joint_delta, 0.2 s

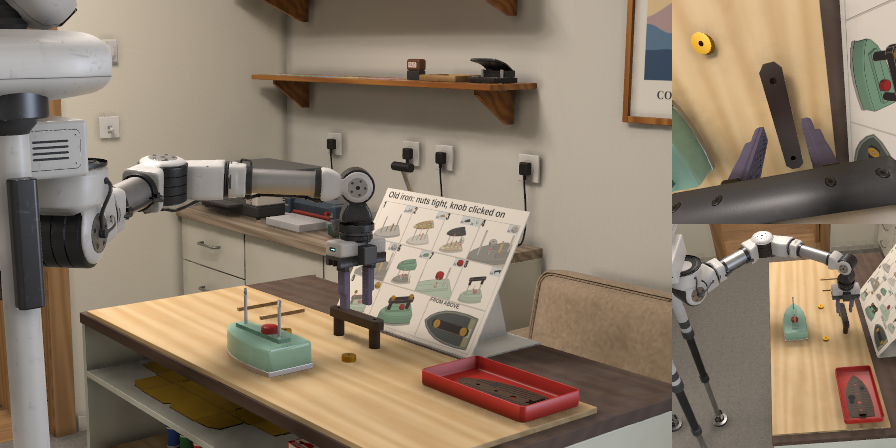R joints -45 95 95 78 83 87 57, 840 59 91, 0 -1 -100, 100 0 0, 43. Torso joints 660. Base. Camera -355 -1483 580, 59 79 -17, 80 -60 0

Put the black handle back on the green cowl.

R501490508500508489499500 B500500500
